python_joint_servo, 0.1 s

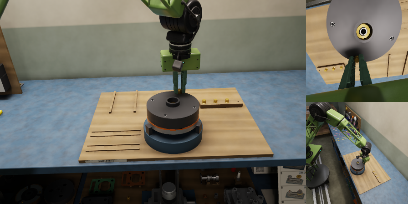R joints 7 36 95 0 49 135, 875 -104 128, 0 0 -100, -61 80 0, 12. Torso joints 577. Base. Camera 218 -441 538, 71 48 -51, 54 -84 -4
arm.servo_j([0.128, 0.631, 1.656, 0.005, 0.857, 2.360])
arm.gripper.move(0.012)
torso.move(0.577)
base.move(0.000, 0.000, 0.000)

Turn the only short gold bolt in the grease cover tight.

arm.servo_j([0.127, 0.630, 1.655, 0.000, 0.859, 2.701])
arm.gripper.move(0.009)
